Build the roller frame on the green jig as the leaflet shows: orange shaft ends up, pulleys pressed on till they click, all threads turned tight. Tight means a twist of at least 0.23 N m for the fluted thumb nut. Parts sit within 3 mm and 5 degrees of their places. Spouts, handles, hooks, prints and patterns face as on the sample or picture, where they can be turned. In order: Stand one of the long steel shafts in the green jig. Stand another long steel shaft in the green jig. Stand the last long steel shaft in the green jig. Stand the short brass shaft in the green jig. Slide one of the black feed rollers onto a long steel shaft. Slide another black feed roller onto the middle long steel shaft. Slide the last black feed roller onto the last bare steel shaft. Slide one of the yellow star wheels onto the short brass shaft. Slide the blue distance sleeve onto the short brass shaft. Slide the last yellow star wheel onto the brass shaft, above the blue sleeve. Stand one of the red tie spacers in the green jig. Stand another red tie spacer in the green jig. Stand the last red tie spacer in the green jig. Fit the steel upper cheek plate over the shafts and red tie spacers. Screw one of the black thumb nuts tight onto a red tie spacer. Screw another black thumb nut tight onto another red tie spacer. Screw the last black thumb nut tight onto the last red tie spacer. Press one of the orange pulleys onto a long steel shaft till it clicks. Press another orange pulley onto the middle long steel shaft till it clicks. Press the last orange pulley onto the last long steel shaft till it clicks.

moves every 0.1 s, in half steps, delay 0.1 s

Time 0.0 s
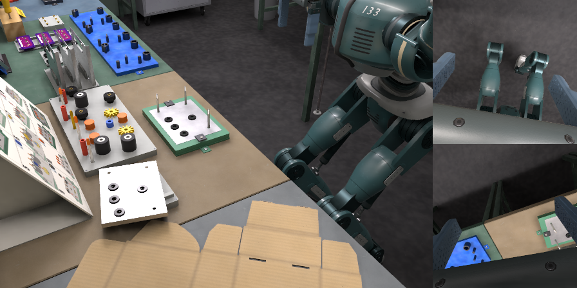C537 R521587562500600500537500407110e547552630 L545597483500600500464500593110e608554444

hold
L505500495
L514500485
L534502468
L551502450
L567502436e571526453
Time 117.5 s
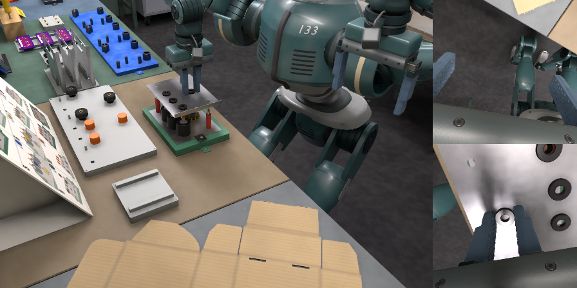C537 R484640494501600501413501450022e448570558 L566598413501600500430501571110e634576414

R500518500499500502500
R500518500
R500516500
R500516500
R500516500
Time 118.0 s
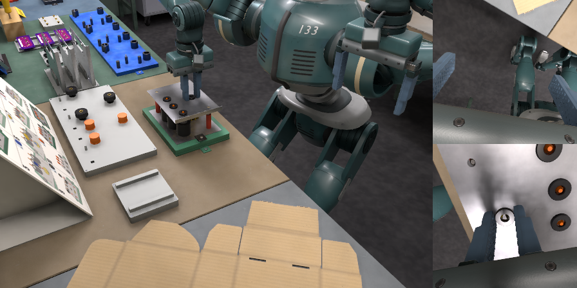C537 R484645494500600500414500450022e447572558 L566598413501600500430501571110e634576414

R500516500
R500514500
R500512500
R500506500
hold
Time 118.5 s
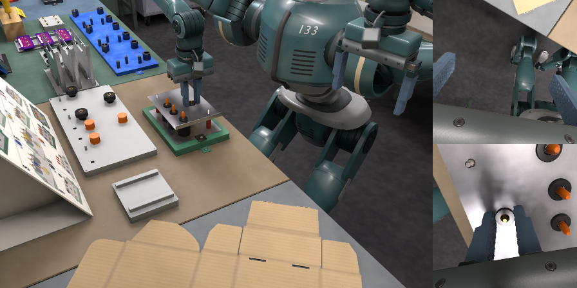C537 R484649494500600500413500450022e446574556 L566598413501600500430501571110e634576414

hold
R500502500500500500512
hold
hold
hold
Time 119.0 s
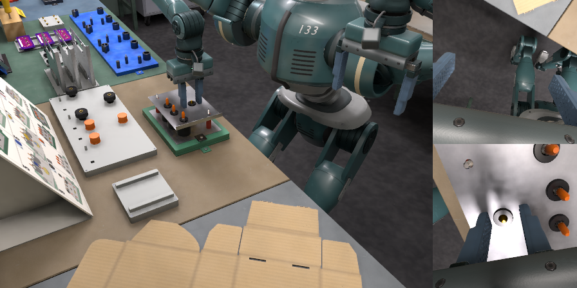C537 R484649494501600500413500450034e446574556 L566598413501600500430501571110e634576414

R502496501
R502486501
R496470500e507486513
R487454500e509484521
R479458500500496500500e506490522
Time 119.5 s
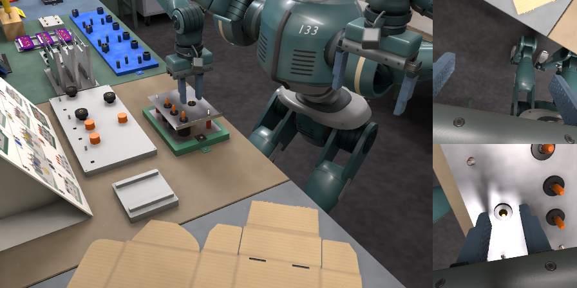C537 R484645494500600500414500450034e447572557 L566598413501600500430501571110e634577414

R479474500500492500500
R472490501500484500500
R457498499500476500500
R441502500500468500503
R428502499500464500500
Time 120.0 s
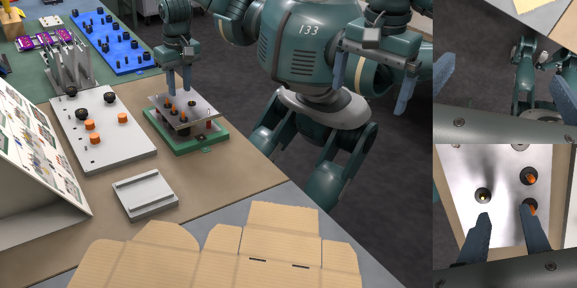C537 R475640494501600500421500438034e447573563 L566598413501600500430501571110e634576414

R419502499500464500505
R413502500500464500500
R420504500501466503500
R436508499501470503500
R445510500499472502500e498508504
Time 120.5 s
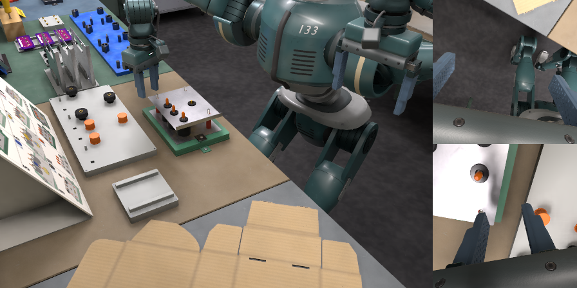C537 R454641493500600500445500417039e444581568 L566598413501600500430501571110e634577414

R441512500500468500500
R429516500500464500504
R425520500500462500500
R420520500500462500500
R420520500499462502500
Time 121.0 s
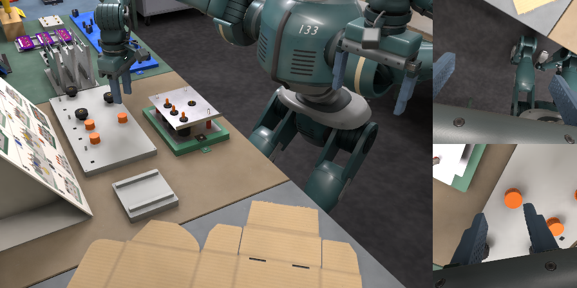C537 R437645493501600499473500404043e443585569 L566598413501600500430501571110e634576414

R419520499499462502503
R419520499499460502500
R423520499502462501500
R431518501502466501500
R447512501499474502500
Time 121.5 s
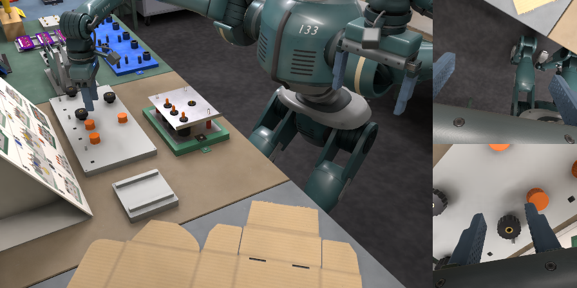C537 R416650493501600500507500400046e441589564 L566598413501600500430501571110e634576414

R464508499499482502500
R480504498
R492502498500496500500
hold
R502500501
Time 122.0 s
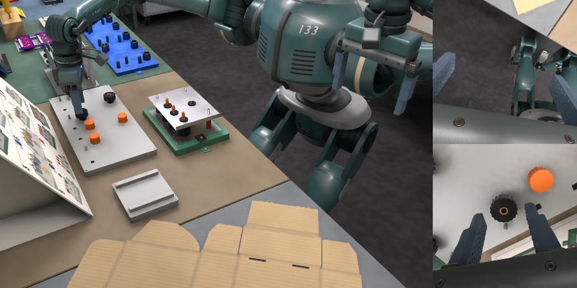C537 R409652493500600500518499402046e440591561 L566598413501600500430501571110e634576414

hold
hold
R500510500
R500520500e500502500
R499526502e500502500
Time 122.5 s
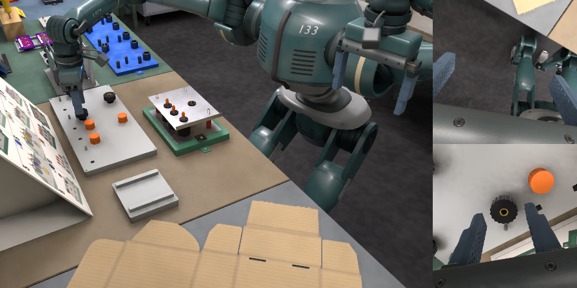C537 R409653493500600499518499402046e440592561 L566598413501600500430501571110e634576414

R500522500500500500496
R500516500
R500508500
hold
hold
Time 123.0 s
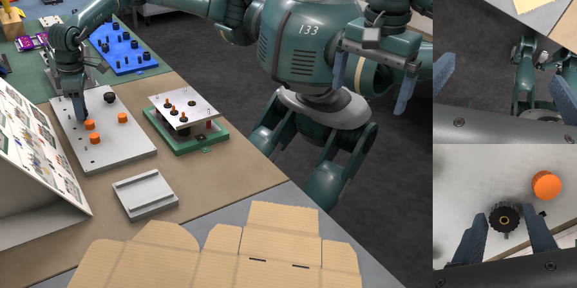C537 R409657493500600500518499402042e440592561 L566598413501600500430501571110e634576414

R500500500500500500460
R500500500500500500460
R500500500500500500467
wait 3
R500488500
R504476500
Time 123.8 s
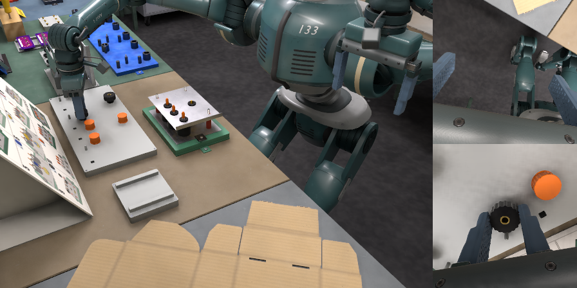C537 R409657493500600500518499402032e440592561 L566598413501600500430501571110e634576414

R523458496
R545450493500498500500
R574454490
R595466488500498500500
R607474488e507478508
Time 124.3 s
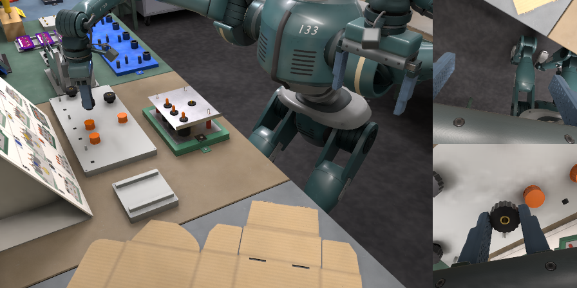C537 R418647492500600499519499402032e441588564 L566598413501600500430501571110e634576414

R608474486501496498500e508474502
R611474485
R609472484501496498500
R609474484
R608476486498496499500
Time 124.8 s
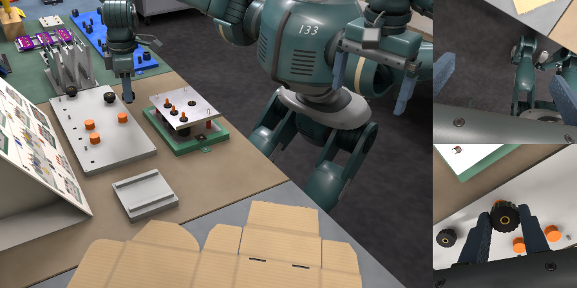C537 R446640489500600500522500402032e443582564 L566598413501600500430501571110e634576414

R610482487e511468472
R611488485501498498500e513464459
R611498485501498498500e514468449
R609504484501496498500e515472442
R601508487
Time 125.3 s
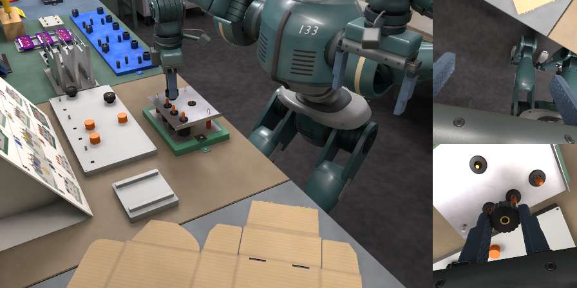C537 R475636485500600500524500403032e446574554 L566598413501600500430501571110e634576414

R586510488
R563510493498498499500
R539506496
R517502498
R505502498
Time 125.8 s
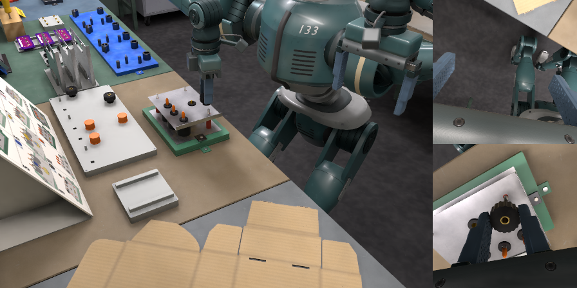C537 R495638483500600500526500403032e450570542 L566598413501600500430501571110e633576414

hold
hold
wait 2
R500508500
R500516500
R500522500
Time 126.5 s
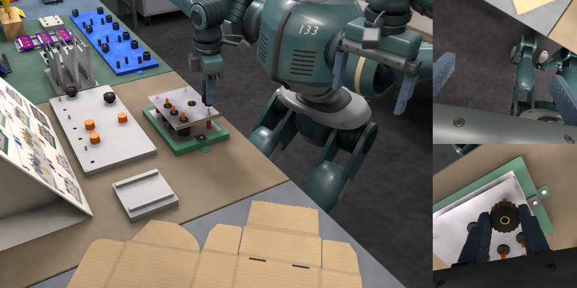C537 R496639483500600500526500403032e450570541 L566598413501600500430501571110e634576414

R500522500
R500520500
R500516500
R500510500
hold
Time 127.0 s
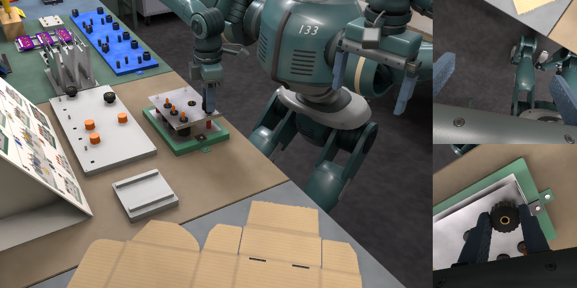C537 R496645483501600500526500403032e449572540 L566598413501600500430501571110e634577414

hold
R500502500500544500500e509484500
R500502500500590500500
R500502500500610500500e518468501
R500502500500612500500
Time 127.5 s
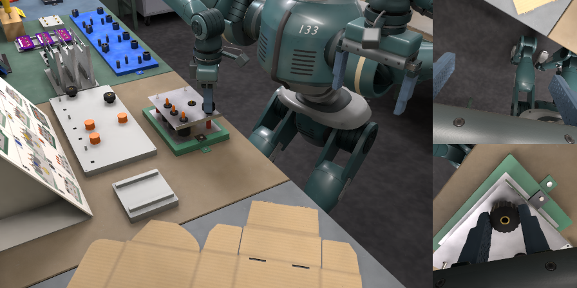C537 R496645483500600500486500401032e450570540 L566598413501600500430501571110e634576414

R500502500500612500500e522468501
R500502500500610500500
R500502500500612500500e525466500
R500502500500612500500
R500502500500612500500e530464498
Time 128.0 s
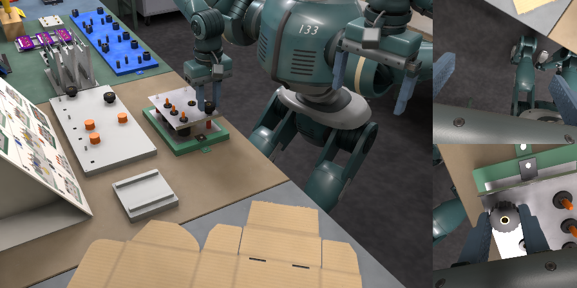C537 R496645483500600500408500460032e456561540 L566598413501600500430501571110e634576414

R500502500500612500500
R501502498500612500500e538462498
R501502498500610500500
R503502499500612500500
R503502499500610500500
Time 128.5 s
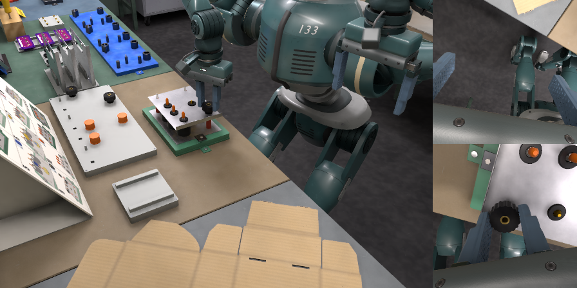C537 R496645483500600500417500556032e465552540 L566598413501600500430501571110e634576414

R503502499500610500500e515488497
R501502498500612500500e503498499
R501502498500612500500e504498497
R503502499500610500500e504498497
R503502499500602500500
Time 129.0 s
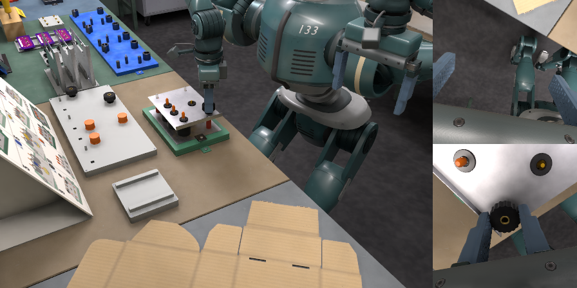C537 R496645483500600500504500600032e469548540 L566598413501600500430501571110e634577414

R503502499500588500500
R503502499500552500500
hold
hold
R503502499500500500500
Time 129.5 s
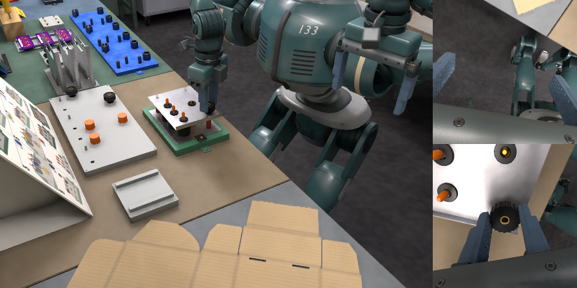C537 R496645483500600500553500585032e474545539 L566598413501600500430501571110e634576414

hold
hold
R503502499501498498510
hold
hold
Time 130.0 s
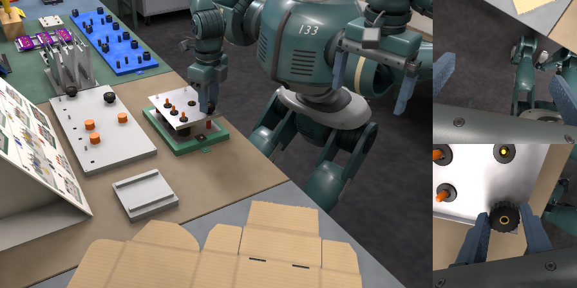C537 R496645483501600500553499585040e474545539 L566598413501600500430501571110e634577414

hold
R500498500500492500500
R500500500500454500500
R498500499500412500500
R498500499500390500500
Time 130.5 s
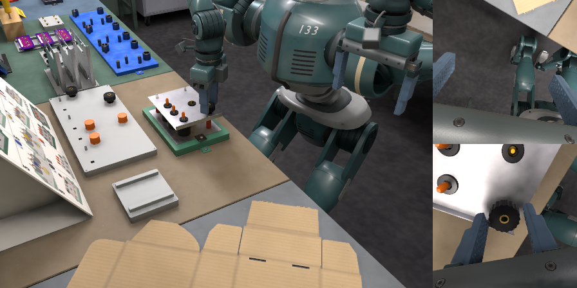C537 R496645483501600501532499595042e472547539 L566598413501600500430501571110e634576414

R500500500498386499500
R500500500498386499500
R500500500500386500500
R500500500499386502500
R500500500500386500500
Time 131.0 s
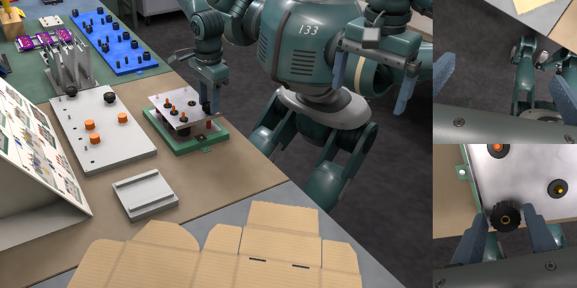C537 R496645483501600500435500576042e460557540 L566598413501600500430501571110e634577414

R500502500500386500500e473532499
R500502500500384500500
R500500500500384500500
R500500500500386500500e479530500
R500500500500386500500
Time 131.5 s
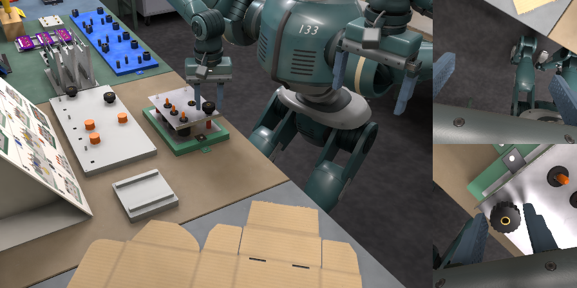C537 R496645483500600500402500482042e452566540 L566598413501600500430501571110e634576414

R500500500500384500500
R500500500501386498500e485528499
R500500500500386500500
R500500500500386500500
R500500500500386500500e488526498
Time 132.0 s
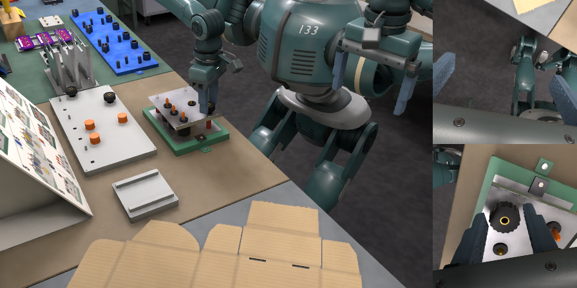C537 R496645483500600500465500406042e448574539 L566598413501600500430501571110e634577414

R500500500500384500500
R500500500500386500500e490524497
R500502500500386500500
R500500500500384500500e493520496
R500500500500384500500
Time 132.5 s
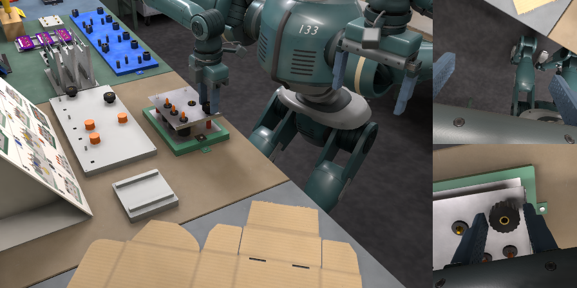C537 R496645483501600500564500423042e445581538 L566598413501600500430501571110e634576414

R500500500500386500500
R500500500500386500500e495520497
R500500500500388500500
R500500500502396501500
R500500500502410501500
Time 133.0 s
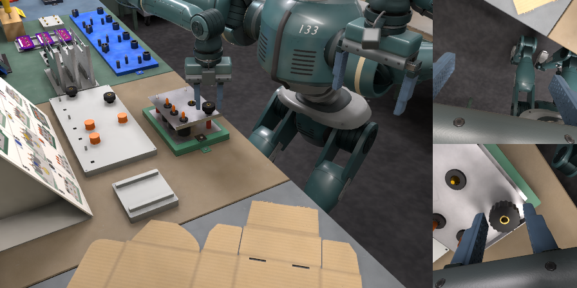C537 R496645483501600500599499515042e444587538 L566598413501600500430501571110e634576414

R500500500500444500500e498506499
hold
R500500500500496500500
R500500500500500500479
hold
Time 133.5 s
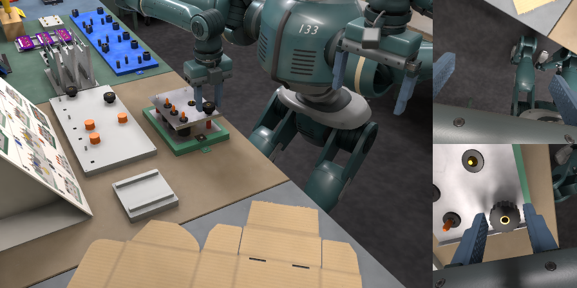C537 R496645483500600500588499547042e443589537 L566598413501600500430501571110e634576414

hold
hold
R500500500500508500500
R500500500500546500500
R500500500500588500500e505482503
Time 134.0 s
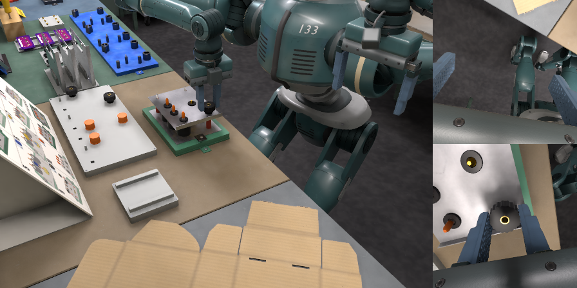C537 R496645483501600500591499542032e443589537 L566598413501600500430501571110e634576414

R500500500500610500500
R500500500500614500500
R500500500500614500500e507476504
R500500500500614500500
R500500500500616500500
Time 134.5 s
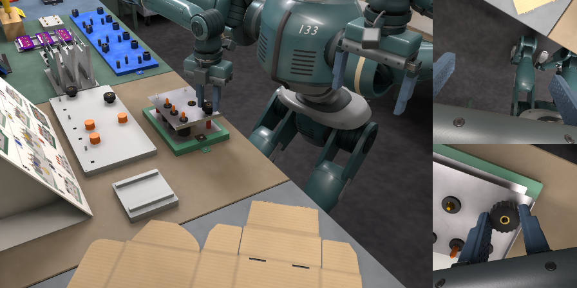C537 R496645483501600500585500447032e444584538 L566598413501600500430501571110e634576414

R500500500500616500500e510474503
R500500500500616500500
R500500500500616500500
R500500500500614500500e513474500
R500500500500614500500
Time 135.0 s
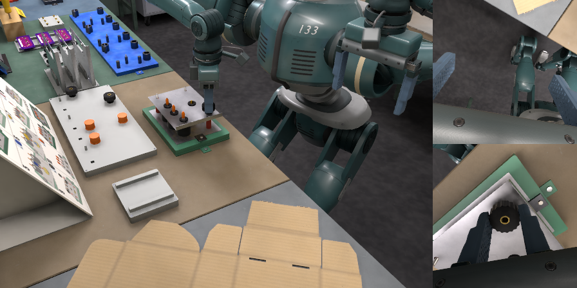C537 R496645483501600500496500400032e447578539 L566598413501600500430501571110e634576414

R500500500500614500500
R500500500500614500500e515472501
R501500498500616500500
R501500498500616500500
R501500498500616500500e520468502
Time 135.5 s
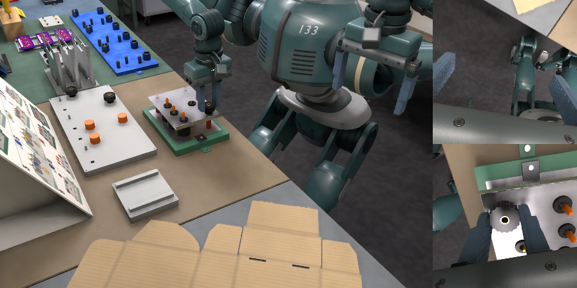C537 R496645483501600500412500452032e450570540 L566598413501600500430501571110e634576414

R501500498500614500500
R501500498500614500500
R501500498500616500500e525464500
R501500498500614500500
R501500498500614500500
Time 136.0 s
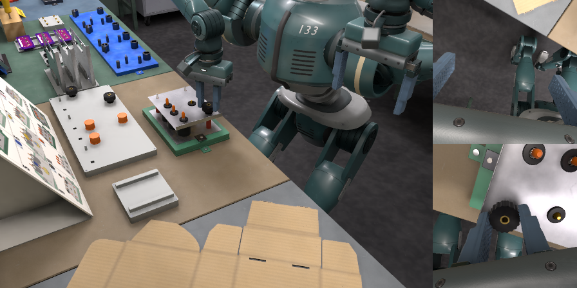C537 R496645483500600500415500552032e455562540 L566598413501600500430501571110e633576414

R501500498500616500500e532462499
R501498498500614500500
R501498498500614500500
R501498498500614500500e542460498
R501498498500606500500
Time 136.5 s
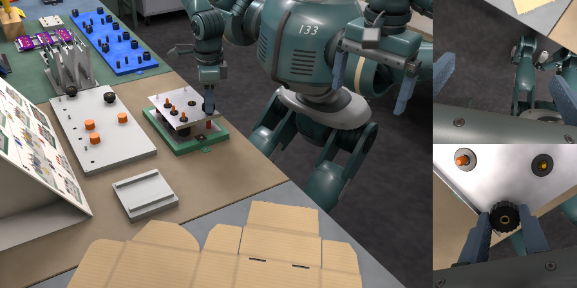C537 R496645483500600500502500600032e464553540 L566598413501600500430501571110e634576414

R501498498500590500500
R501498498500554500500
R501498498500520500500
hold
hold
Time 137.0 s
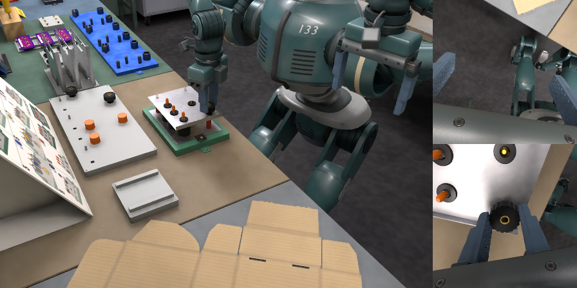C537 R496645483500600501553499585032e472546539 L566598413501600500430501571110e634576414

R501498498500498500510
hold
hold
hold
R499500502500492500500
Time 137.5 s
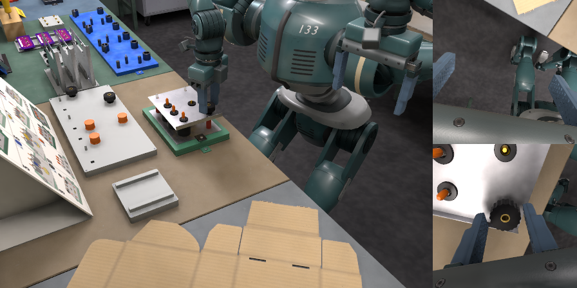C537 R496645483500600500553499585042e472546539 L566598413501600500430501571110e634576414

R499500502500454500500
R500502500500412500500
R500502500500390500500
R500500500500386500500
R500500500500384500500
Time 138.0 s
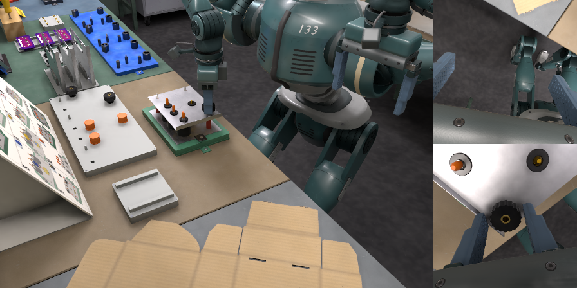C537 R496645483500600500492500600042e465552540 L566598413501600500430501571110e634576414

R500500500500386500500e467536502
R500500500500386500500
R499500502500386500500
R499502502500386500500e473532499
R500502500500384500500
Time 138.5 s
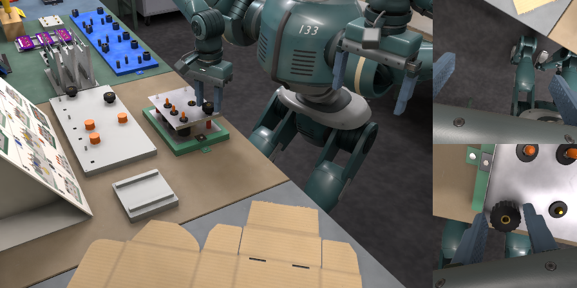C537 R496645483500600500410500544042e456562540 L566598413501600500430501571110e634577414

R500500500500386500500
R500500500501386498500e482532499
R500500500500386500500
R500500500500386500500
R500500500500384500500e486528497
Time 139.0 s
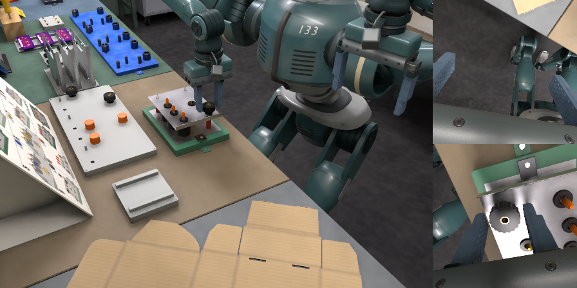C537 R496645483500600500417500444042e450570540 L566598413501600500430501571110e634577414

R500502500500386500500
R500500500500386500500
R500500500500386500500e489524496
R500500500500384500500
R500500500500384500500
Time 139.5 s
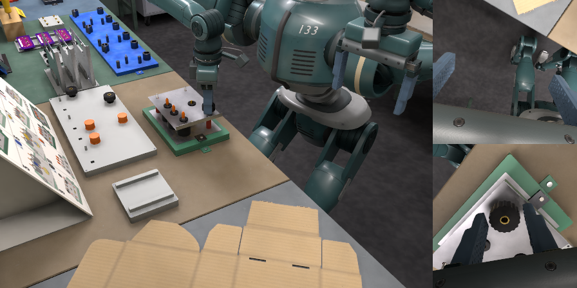C537 R496645483500600500506500400042e447578539 L566598413501600500430501571110e634576414

R500502500501386498500e493522496
R500500500500386500500
R500500500500386500500
R500500500500384500500e493524496
R500500500500386500500
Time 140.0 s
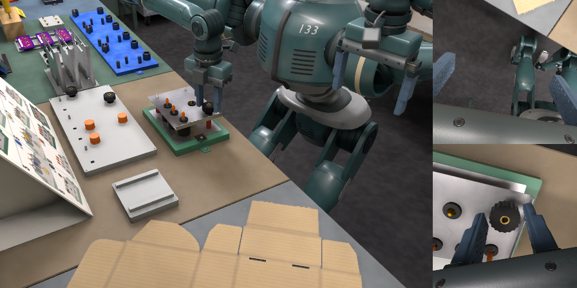C537 R496645483501600500589499455042e444584538 L566598413501600500430501571110e634576414

R500500500500386500500e497514496
R500502500500396500500
R500500500500410500500
R500500500500444500500
hold
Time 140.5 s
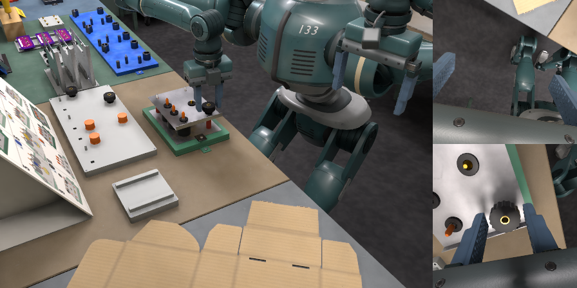C537 R496645483501600500590499544042e443589537 L566598413501600500430501571110e634576414

hold
R500500500500500500479
hold
hold
R500500500
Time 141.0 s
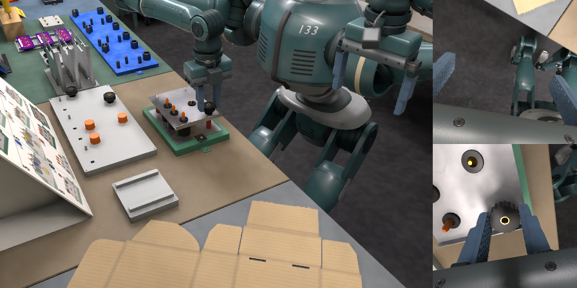C537 R496645483501600500588499547032e443589537 L566598413501600500430501571110e634576414

R500500500500508500500
R500500500500546500500
R500500500500588500500e505482503
R500500500500610500500
R500500500500614500500
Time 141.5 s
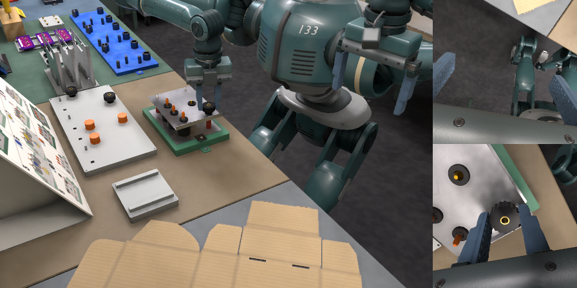C537 R496645483501600500600499506032e443588537 L566598413501600500430501571110e634577414

R500500500502616501500e506476501
R500500500502616501500
R500500500502614501500
R500500500502614501500e508476502
R500500500502616501500
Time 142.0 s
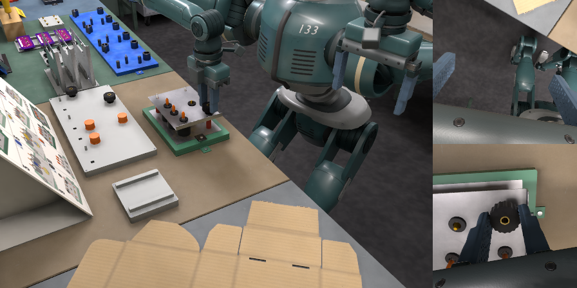C537 R496645483501600500556499417032e445582538 L566598413501600500430501571110e634576414

R500500500502616501500e510472503
R500500500502614501500
R500500500502614501500e511474501
R500500500500616500500
R500500500500616500500e514470503
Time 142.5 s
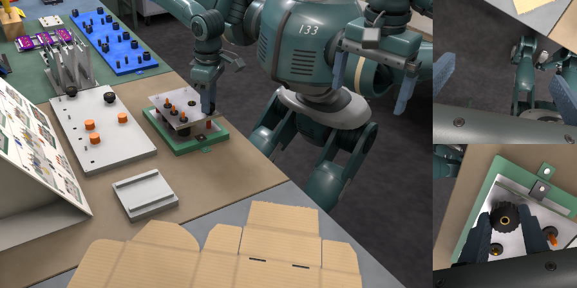C537 R496645483501600500456500410032e447576539 L566598413501600500430501571110e634576414

R500500500500614500500
R500500500500614500500e518468501
R500500500500616500500
R500500500501614498500e520468502
R500500500501614498500
